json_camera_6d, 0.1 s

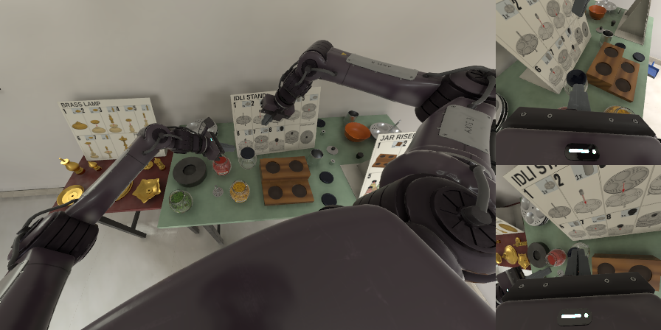R 70 -174 664, -36 32 88, 93 12 34, 1. L -67 -67 669, 69 3 72, 47 73 -49, 0. Base. Head -27 56. Camera 1478, 0 -56 -83
{"right": {"position": [0.070, -0.174, 0.664], "rotation": [-0.007, -0.942, 0.337, 0.932, 0.116, 0.343], "gripper": 0.001}, "left": {"position": [-0.067, -0.067, 0.669], "rotation": [0.544, -0.679, -0.493, 0.472, 0.733, -0.489], "gripper": 0.000}, "base": [0.000, 0.000, 0.000], "head": [-0.473, 0.976]}

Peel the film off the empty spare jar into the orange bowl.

{"right": {"position": [0.069, -0.174, 0.664], "rotation": [-0.007, -0.942, 0.337, 0.932, 0.116, 0.344], "gripper": 0.000}, "left": {"position": [-0.068, -0.067, 0.669], "rotation": [0.544, -0.679, -0.493, 0.472, 0.733, -0.489], "gripper": 0.000}, "base": [0.000, -0.003, -0.005], "head": [-0.473, 0.976]}
